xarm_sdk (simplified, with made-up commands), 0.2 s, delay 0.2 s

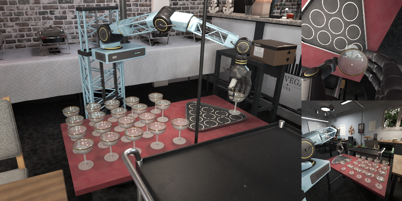R 948 253 158, 0 -1 -100, 1 100 -1, 79, tips 0 -49 176, 30 44 178, 0 54 178, -30 46 178. Base. Camera 1633 -997 689, -70 61 -39, 66 75 -1
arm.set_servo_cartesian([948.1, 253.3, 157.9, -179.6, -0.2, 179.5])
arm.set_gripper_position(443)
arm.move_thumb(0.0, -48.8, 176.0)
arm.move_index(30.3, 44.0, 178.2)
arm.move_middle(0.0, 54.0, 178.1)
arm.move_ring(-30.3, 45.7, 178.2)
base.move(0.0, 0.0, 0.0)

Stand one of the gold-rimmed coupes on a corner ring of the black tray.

arm.set_servo_cartesian([959.7, 277.0, 143.8, -179.7, 0.3, 179.5])
arm.set_gripper_position(359)
arm.move_thumb(0.0, -40.1, 175.1)
arm.move_index(30.3, 41.0, 178.0)
arm.move_middle(0.0, 47.7, 178.0)
arm.move_ring(-30.3, 42.1, 178.0)
